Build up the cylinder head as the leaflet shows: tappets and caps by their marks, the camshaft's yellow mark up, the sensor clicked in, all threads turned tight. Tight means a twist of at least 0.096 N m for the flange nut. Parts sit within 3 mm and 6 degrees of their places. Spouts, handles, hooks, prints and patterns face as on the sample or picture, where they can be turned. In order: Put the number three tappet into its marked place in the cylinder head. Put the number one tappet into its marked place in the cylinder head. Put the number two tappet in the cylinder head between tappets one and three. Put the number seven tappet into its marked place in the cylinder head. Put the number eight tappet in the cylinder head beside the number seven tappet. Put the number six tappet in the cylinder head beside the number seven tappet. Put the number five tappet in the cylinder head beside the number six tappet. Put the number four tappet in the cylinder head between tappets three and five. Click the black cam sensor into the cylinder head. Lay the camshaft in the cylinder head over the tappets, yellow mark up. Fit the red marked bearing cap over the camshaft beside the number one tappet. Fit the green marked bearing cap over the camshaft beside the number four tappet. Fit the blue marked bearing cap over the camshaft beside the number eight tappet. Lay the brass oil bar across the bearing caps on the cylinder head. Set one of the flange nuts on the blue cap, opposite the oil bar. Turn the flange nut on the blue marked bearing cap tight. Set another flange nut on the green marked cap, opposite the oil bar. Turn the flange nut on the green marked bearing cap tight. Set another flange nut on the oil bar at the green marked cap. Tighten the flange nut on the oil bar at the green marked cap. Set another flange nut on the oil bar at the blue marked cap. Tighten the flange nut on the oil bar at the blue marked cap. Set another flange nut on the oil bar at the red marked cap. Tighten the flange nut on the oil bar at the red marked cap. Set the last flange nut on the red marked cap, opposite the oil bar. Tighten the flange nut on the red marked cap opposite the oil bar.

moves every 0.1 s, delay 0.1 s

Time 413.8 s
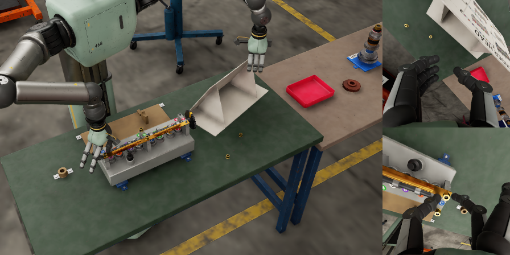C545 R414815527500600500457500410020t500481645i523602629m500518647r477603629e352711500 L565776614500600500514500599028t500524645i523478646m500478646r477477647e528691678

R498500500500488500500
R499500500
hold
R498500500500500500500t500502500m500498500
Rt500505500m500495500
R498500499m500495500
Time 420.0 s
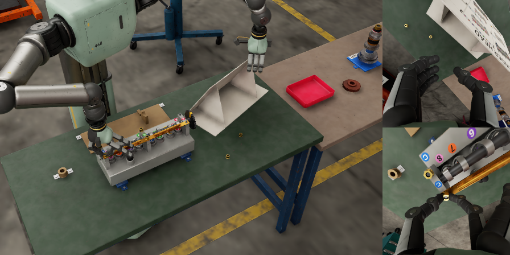C545 R414815527500600500600500501008t500486644i523603628m500511646r477604628e351717500 L565776614500600500514500599028t500524645i523478646m500478646r477477647e528692678

R499499500500496500500t500520491m500471484
R499499500500491500500t500507498m500489496
R499499500500491500500t500499500m500500501
R499499500500493500500m500501500
R499498500500496500500t500500499
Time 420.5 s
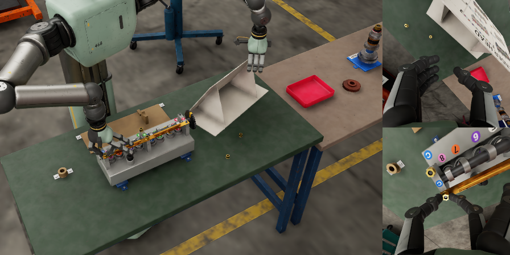C545 R415815527500600500599500512011t500484645i523603628m500512647r477604628e351717500 L565776614500600500514500599028t500524645i523478646m500478646r477477647e528692678

R498496500t500500499m500501499
R498490500t500498499m500503499
R498487500t500497500
R498491500m500504500
Ri500500501m500503500r500499501
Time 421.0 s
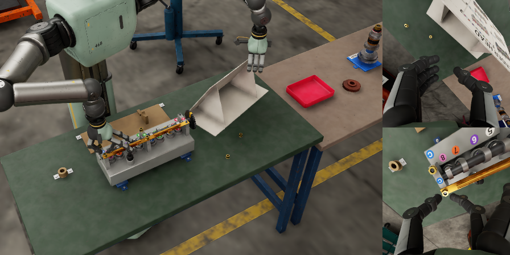C545 R415810527500600500599500515016t500482644i523603628m500515646r477604628e350715500 L565776614500600500514500599028t500524645i523478646m500478646r477477647e528691678

Rm500503501
Ri500499501
Li500499500
R498500500 Lt500508503i500487503m500492503r500489503
Lt500524506i500463503m500476505r500462503
Lt500537503i500436492m500459502r500436492
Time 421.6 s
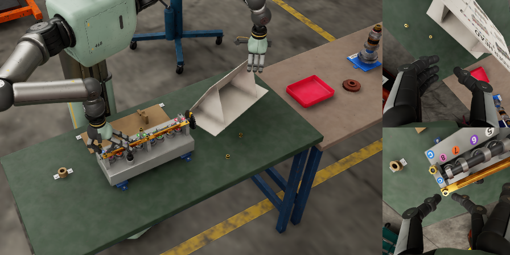C545 R415810527500600500599500514020t500481645i523602629m500518647r477603629e350715500 L565776614500600500514500599031t500525645i523475647m500476647r477476647e528691678

Lt500542499i500440485m500457498r500439485
Lt500531496i500460484m500470495
Lt500521495i500481489
Li500490493r500489492
Li500492494r500492493
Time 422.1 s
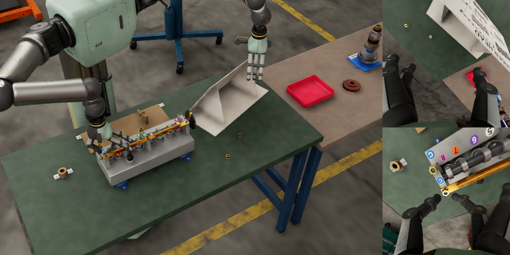C545 R415810527500600500599500514020t500481645i523603629m500518647r477603629e350715500 L565776614500600500514500599123t500570647i523406636m500428647r477406636e528691678

R498498500 L498498500t500501499i500494495m500502500
R498491499e506489501 L497494498t500497499m500505500
R499483497e505481502 L495491494t500493499m500509500
R501472489e501474504 L490501485500499500500t500491499m500510500r500499499
R503465478500499500500e499472506 L486516476500497500500t500490500m500510500
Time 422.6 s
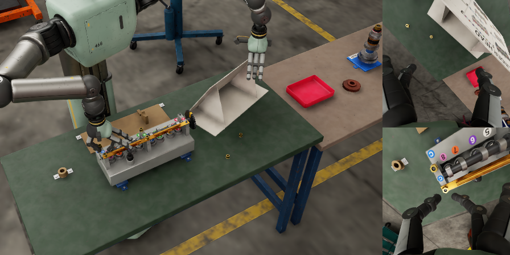C545 R415806526500600500599500514020t500481645i523603629m500518647r477603629e350711501 L564774612500600500514500599120t500570645i523398629m500432647r477398629e528691677

R507466463e500472507 L483532469500494500500t500491500m500510500
R511471452e503476505 L481542464499491499500t500492500m500511500
R512475446e510483503 L480546462499488499500t500494500m500512500
R512477445499499500500e516487501 L480547462498486500500t500494500m500512500
R511479446e521489500 L480546463498484500500t500493500m500511500
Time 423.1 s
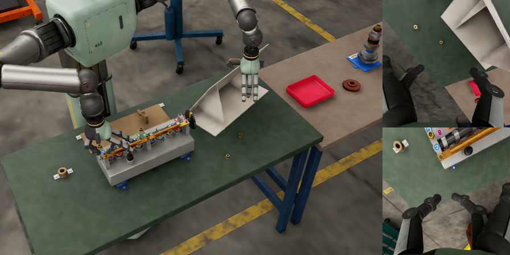C545 R420789505500600501599500515020t500481645i523603629m500518647r477603629e347698504 L556792595501600500500500600092t500558645i523397629m500449647r477398629e530698663

R511479446499499500500e526489500 L480547463498484499500t500492500m500511500
R510480449e530488501 L480547463498484499500t500491500m500512500
R509482454e533484503 L480547463498484500500t500491500m500512500
R507486465e529485504 L480547463498485500500t500491500m500512500
R503491478 L481546464498486499500t500491500m500512500
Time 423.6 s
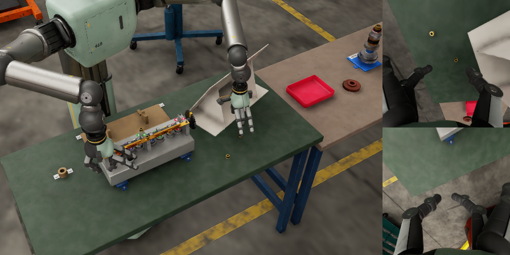C545 R426778477500600501599500516020t500481645i523603629m500518647r477603629e357692505 L546818574501600497470503595065t500548646i523397629m500466647r477398629e530713643

R500495489 L482545467498488499500t500491500m500505500
L485541472498492499500t500491500m500505500
L490531483499495499500t500490500m500504500
L494521492t500489500
L497510498499499500500t500488500
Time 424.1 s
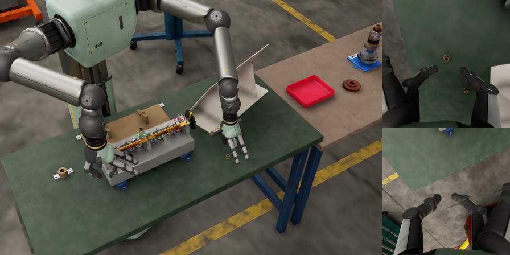C545 R427776471500600500599500516020t500481645i523603629m500518647r477603629e361689506 L538842558503600496453505588042t500536646i523397629m500476647r477398629e523731625

L498504500499500500500t500495498i500501501m500507498r500500501
Lt500484495i500504504m500525490r500503503
Lt500497499i500500501m500499500r500500501
Lt500496499m500501500
Lt500501502m500487505r500499499
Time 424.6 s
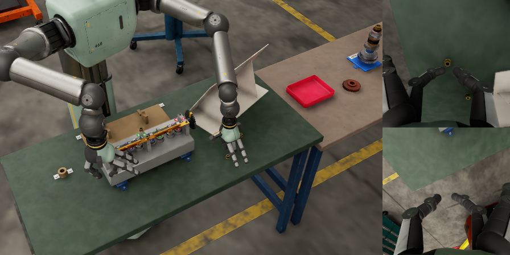C545 R427775471500600500599500516020t500481645i523603629m500518647r477603629e361689506 L537845557503600495452505588011t500521643i523399631m500492642r477398630e522734624

Li500499499
Li500498498r500498498
Lm500497500
hold
hold
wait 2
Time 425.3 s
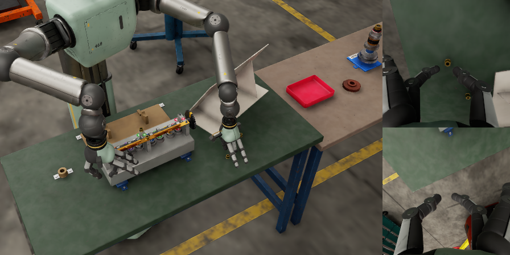C545 R427776471500600500599500516020t500481645i523603629m500518647r477603629e361689506 L537845557503600495452506588026t500522645i523399631m500479646r477399631e522734624

L498499502
hold
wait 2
L499506501t500499500i500498498m500501500r500498498
L499514502t500493498i500500499m500510497r500499499
L498518502t500499500i500498498m500501500r500498498e492513490
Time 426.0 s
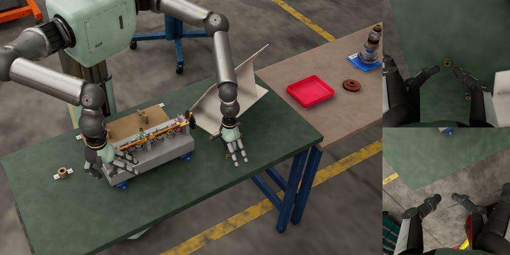C545 R427775471500600500599500516020t500481645i523603629m500518647r477603629e361689506 L538846558503600495452506588025t500522645i523399631m500479646r477399631e522734624

L498516501t500495498i500498498m500506498r500498498
L498509500t500501501i500496496m500497502r500496497
hold
R498500501 Lt500502501r500497497
Lt500502501r500499499
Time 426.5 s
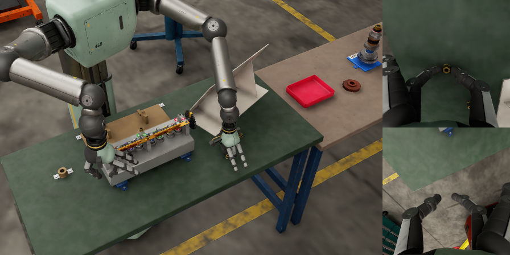C545 R427776471500600500599500516020t500481645i523603629m500518647r477603629e361690506 L537852558503600495452505588019t500519644i523401632m500483646r477398630e520738623

Lt500499501i500496497m500502500
Lt500496501m500506500
Lt500495500
Lt500494500m500506500
Lt500496499m500502499
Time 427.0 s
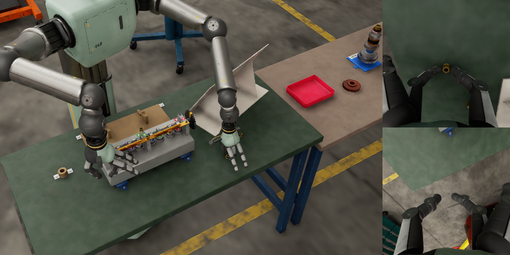C545 R427776471500600500599500516020t500481645i523603629m500518647r477603629e361690506 L537852558503600495452505588014t500517645i523398630m500486647r477397629e520738623

Lt500495498i500501501m500508496r500502502
Lt500491496i500505504m500516493r500506505
Lt500488495i500506505m500520491
Li500506505r500506505
Lt500488495i500506505r500506505
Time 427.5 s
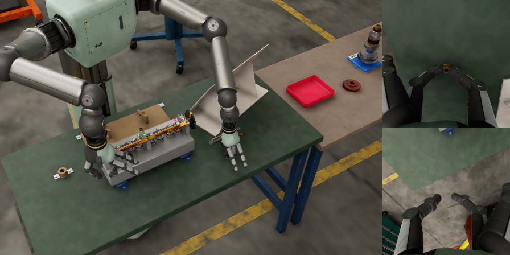C545 R428776471500600500599500516020t500481645i523603629m500518647r477603629e361690506 L537852558503600495452505588009t500514645i523401632m500488646r477402633e520738623

Li500506505r500506505
Li500507505r500507505
hold
hold
L498489501i500503502r500503502
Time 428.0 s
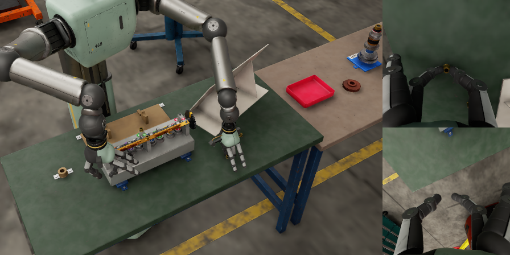C545 R427776471500600500599500516020t500481645i523603629m500518647r477603629e361690506 L537852558503600495452505588008t500514645i523410639m500488646r477410639e520738623

L497477501i500504502r500503502
L493460503
L487448505500499500500e509470511
Re510501499 L479441507i500504502e509464514
L469443510500499500500e507466515
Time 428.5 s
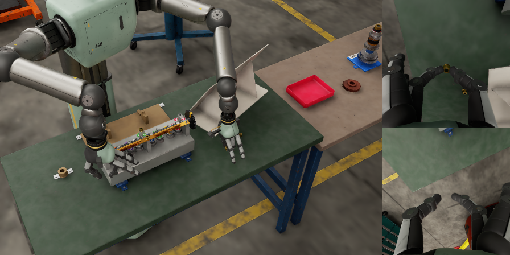C545 R428776471500600500599500516020t500481645i523603629m500518647r477603629e361689506 L535836559503600495452506587008t500514645i523415642m500488646r477414642e525728628

L461446513500498500500e506471517
L455450515500498500500i500503501e504475515
L448459517500498500500e501480509
L444470519i500503501e499484504
L443484519500499501500e498492499
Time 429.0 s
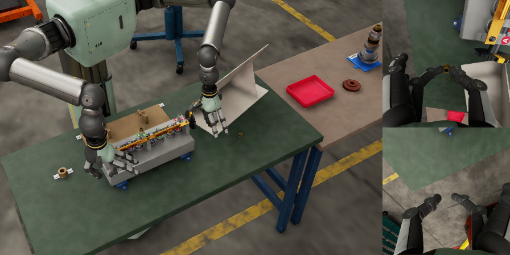C545 R427775471500600500599500516020t500481645i523603629m500518647r477603629e361690506 L515809566505600493449509586008t500514645i523420644m500488646r477414642e528711638

L448497517
L464508511
L482513505
L493511502
L496505501
